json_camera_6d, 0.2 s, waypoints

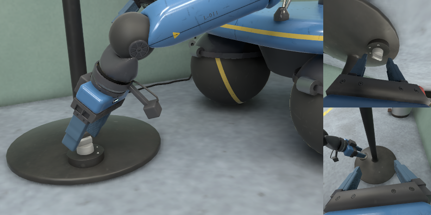R -66 -181 820, -60 76 -23, -66 -32 68, 94. L -149 51 685, -47 73 50, -43 32 -85, 56. Camera 345, -3 -94 -33
{"right": {"position": [-0.066, -0.181, 0.820], "rotation": [-0.449, -0.564, -0.694, -0.658, -0.317, 0.683], "gripper": 0.094}, "left": {"position": [-0.149, 0.051, 0.685], "rotation": [0.775, 0.611, -0.162, -0.426, 0.316, -0.848], "gripper": 0.056}}

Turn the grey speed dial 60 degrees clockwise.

{"right": {"position": [-0.066, -0.181, 0.820], "rotation": [-0.448, -0.564, -0.694, -0.658, -0.317, 0.683], "gripper": 0.094}, "left": {"position": [-0.143, 0.018, 0.672], "rotation": [0.776, 0.610, -0.161, -0.425, 0.317, -0.848], "gripper": 0.094}}
